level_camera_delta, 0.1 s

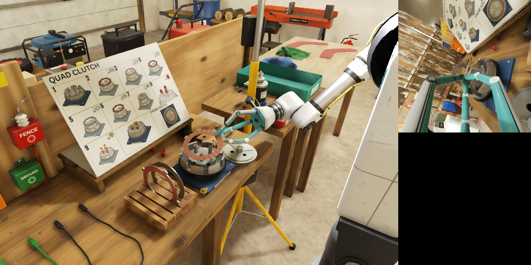R 63 490 734, -87 12 -48, 14 99 -1, 0, tips 0 -8 199, 5 2 198, -2 4 198. Base. Camera 591, 0 54 84, 100 0 0

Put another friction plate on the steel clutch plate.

R499515499489506495515t500515494i481490491m517488491 B500500500
